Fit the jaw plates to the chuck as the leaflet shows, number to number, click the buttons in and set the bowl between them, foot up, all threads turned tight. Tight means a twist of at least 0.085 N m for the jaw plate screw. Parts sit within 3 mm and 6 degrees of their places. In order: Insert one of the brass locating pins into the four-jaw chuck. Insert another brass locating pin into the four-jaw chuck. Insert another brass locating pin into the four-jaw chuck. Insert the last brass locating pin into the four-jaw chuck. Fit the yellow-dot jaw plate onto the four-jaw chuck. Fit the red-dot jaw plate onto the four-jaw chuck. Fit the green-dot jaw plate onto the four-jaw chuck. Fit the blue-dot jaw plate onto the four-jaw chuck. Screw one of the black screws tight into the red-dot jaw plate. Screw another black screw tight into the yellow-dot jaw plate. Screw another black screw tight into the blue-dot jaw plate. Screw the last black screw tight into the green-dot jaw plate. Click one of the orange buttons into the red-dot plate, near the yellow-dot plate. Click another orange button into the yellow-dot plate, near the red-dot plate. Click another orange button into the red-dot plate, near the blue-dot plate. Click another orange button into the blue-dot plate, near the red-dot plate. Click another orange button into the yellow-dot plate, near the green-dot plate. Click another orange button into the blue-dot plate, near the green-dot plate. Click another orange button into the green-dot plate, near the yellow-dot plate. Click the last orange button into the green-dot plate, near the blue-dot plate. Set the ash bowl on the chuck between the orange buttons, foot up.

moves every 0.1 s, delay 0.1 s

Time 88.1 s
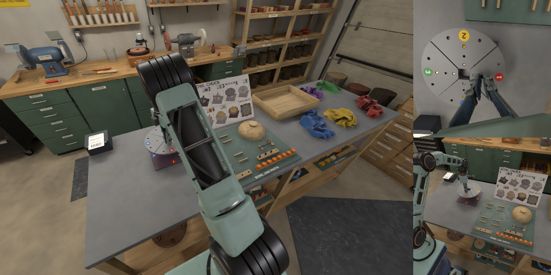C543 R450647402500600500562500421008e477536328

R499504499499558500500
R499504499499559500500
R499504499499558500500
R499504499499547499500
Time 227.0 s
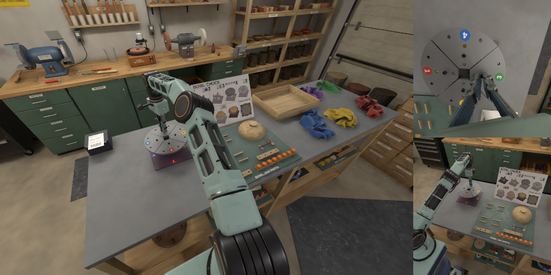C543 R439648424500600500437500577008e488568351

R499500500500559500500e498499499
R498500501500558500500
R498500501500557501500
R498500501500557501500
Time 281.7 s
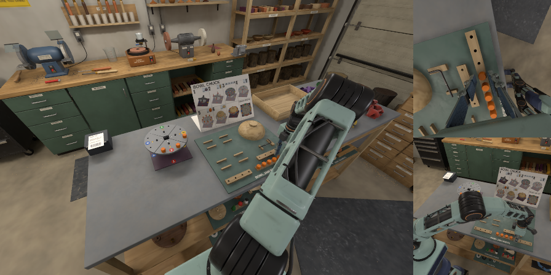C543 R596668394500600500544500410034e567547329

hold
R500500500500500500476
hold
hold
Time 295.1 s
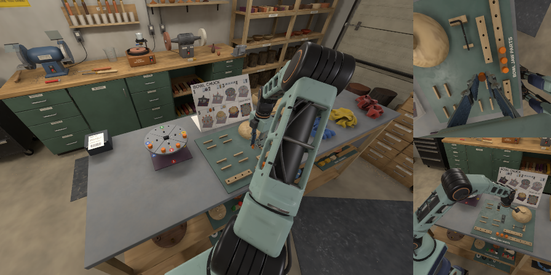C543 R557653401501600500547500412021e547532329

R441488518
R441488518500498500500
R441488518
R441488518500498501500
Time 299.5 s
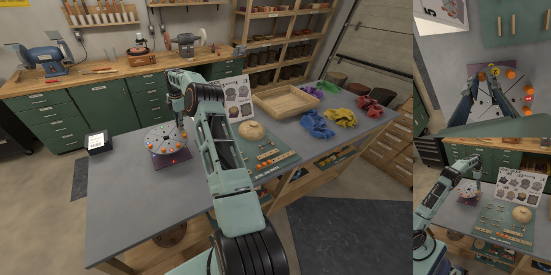C543 R461647431500600500556500417021e495560351

hold
hold
hold
hold
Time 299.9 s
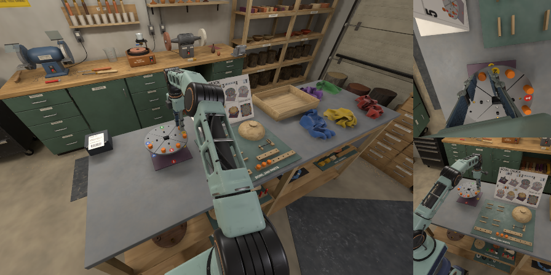C543 R461646431500600501556501417034e495560351

hold
R500489500
R503479499
R520478492e518476495
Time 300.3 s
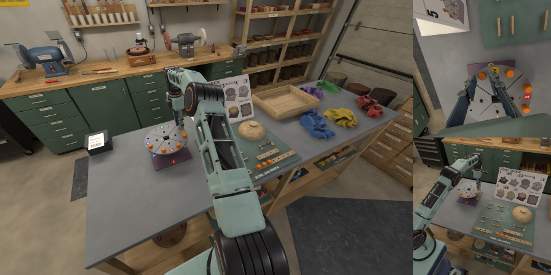C543 R461644431500600500556500417034e495559350

R540487486500501500500
R554498481500502500500
R560506479499502500500
R560510478499502500500
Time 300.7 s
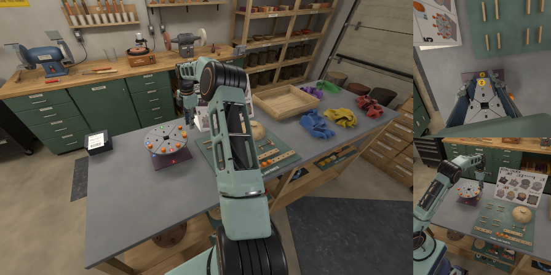C543 R479640424500600501555501416034e507545346

R561513478499502500500
R561514478499502500500
R560514479499502500500
R559513479500502499500e531489487
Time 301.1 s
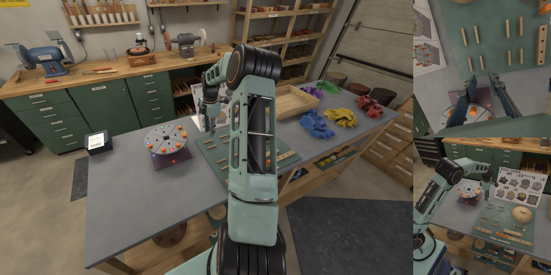C543 R505645415499600500552501415034e521535339

R562514478500502499500e531491486
R562514478499502500500e529494487
R561514479499502500500e527497488
R560513479500502499500e527498489
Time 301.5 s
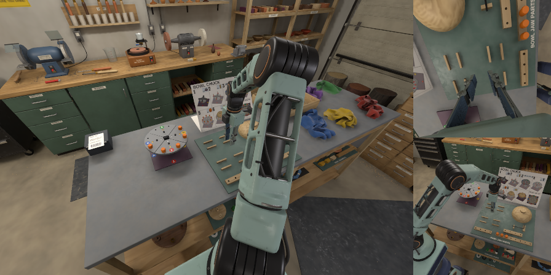C543 R532651405499600500549500413034e535531333

R560513478500503499500
R561513478
R561514479499502500500
R558513479499502500500
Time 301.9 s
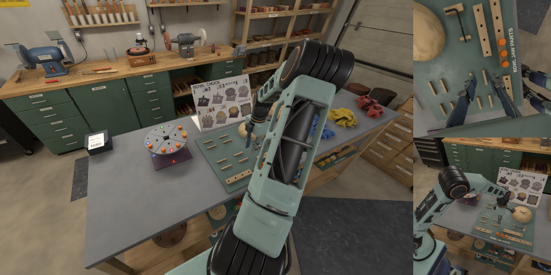C543 R558657395500600500547500411034e546531327

R554512481500502500500
R541509485
R527506491500501499500
R513503496
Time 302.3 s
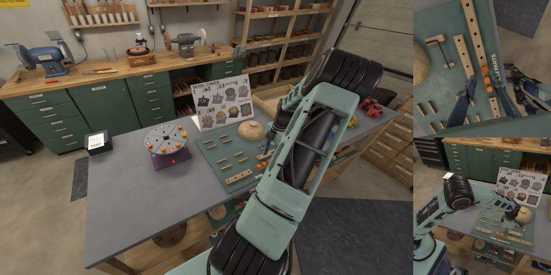C543 R578661388499600500544500410034e557533324

hold
hold
hold
R500500500
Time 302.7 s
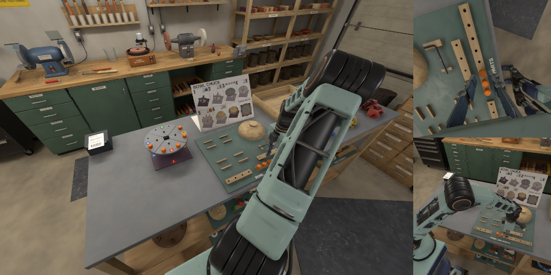C543 R581662387500600500544500410034e558534323

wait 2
R500508500
R500516500e507509504
R500520500
R500517500
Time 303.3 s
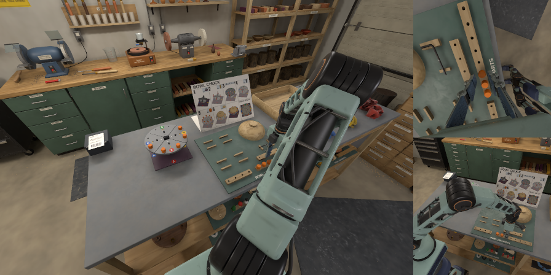C543 R581665387500600500544500410034e560536324

R500510500
hold
hold
R500499500500500500476
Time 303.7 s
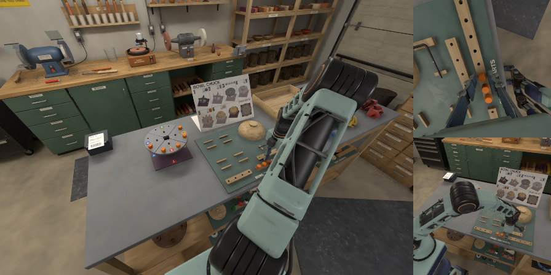C543 R581670387500600500544500410034e561539326

hold
hold
hold
hold
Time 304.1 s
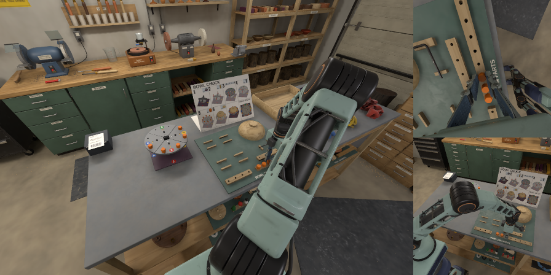C543 R581670387500600500544500410022e561539326

hold
hold
hold
R500490500
R497478500
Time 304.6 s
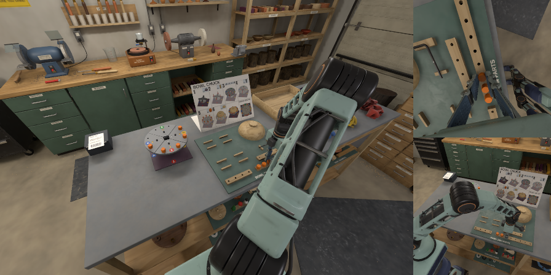C543 R581670387500600500544500410021e561538326

R483471502500499500500
R466472504500498500500
R450477508500496500500
R442483508499496500500
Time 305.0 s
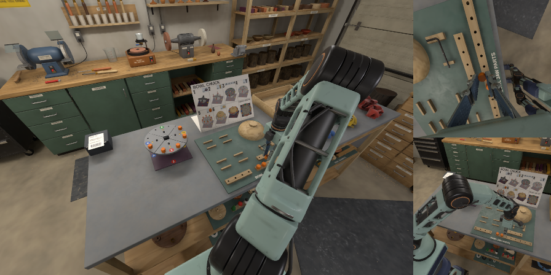C543 R573659388500600501545500411021e555531323

R440486509499496500500
R439487509500495501500e476491502
R438487509500495501500e477493502
R438486509500496501500e475494503
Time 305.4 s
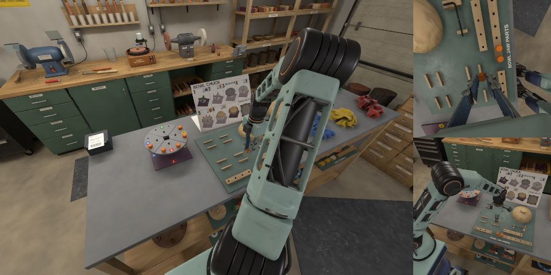C543 R548652392500600500551500414021e543526324

R437486509500496500500e475496504
R439486509500495500500e475498505
R439486509500495501500e475499506
R438486509500496501500e476501507
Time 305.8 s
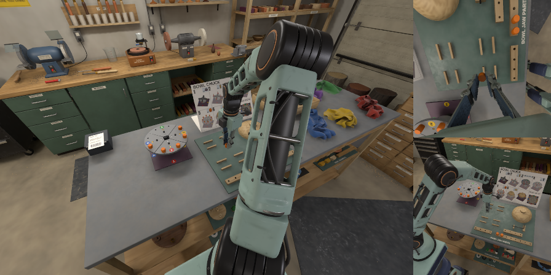C543 R521646396501600500557500418021e531524326

R439487509500496500500
R440487509500495500500
R438488509500495501500
R438490509500496501500
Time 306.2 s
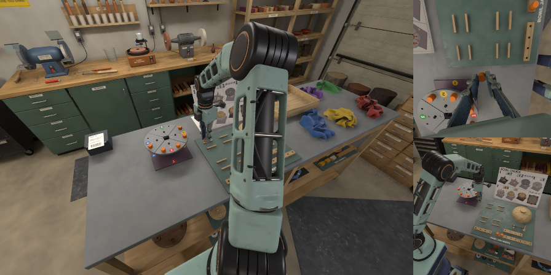C543 R494640400501600500562499422021e520525329

R437493509500496501500
R438496509501495500500
R438498510501495501500e471521515
R438498510501496501500e469525515
